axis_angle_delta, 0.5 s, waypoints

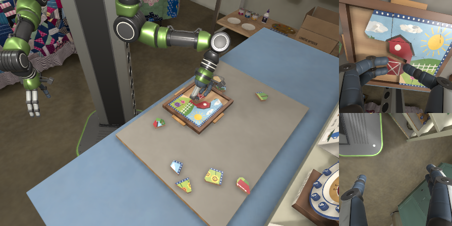R 237 -195 794, 24 4 -97, 96 12 24, 126, tips 0 -75 146, 12 74 147, -12 74 147. L 201 485 858, 0 1 -100, 79 -61 -1, 27, tips 0 23 129, 12 -22 131, -12 -22 131. Base. Camera 848 351 1496, -65 1 -76, -4 100 5

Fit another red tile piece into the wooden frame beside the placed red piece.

right position: 0.0 -0.1 0.0; rotation: 0.08 -1.00 0.00 0.1; index: 0.0 0.0 0.0; middle: 0.0 0.0 0.0
left position: 0.1 -0.2 -0.1; rotation: -0.93 0.03 0.36 0.9; gripper: 1.2; thumb: 0.0 -1.0 -0.6; index: 0.0 0.9 -0.4; middle: 0.0 0.9 -0.4
base: 0.0 0.0 0.0
